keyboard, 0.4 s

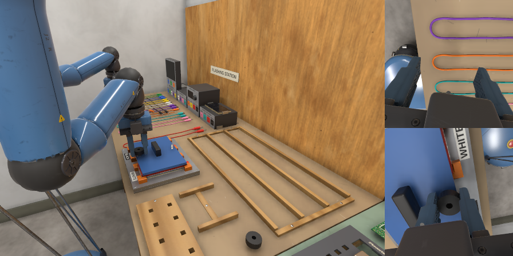R -179 355 608, 0 100 0, -94 0 -34, 30. L -375 328 1044, 0 100 0, 97 0 23, 76. Base. Camera 405, -1 42 91, 100 2 0

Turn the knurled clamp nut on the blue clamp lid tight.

R> d1 e14 z15
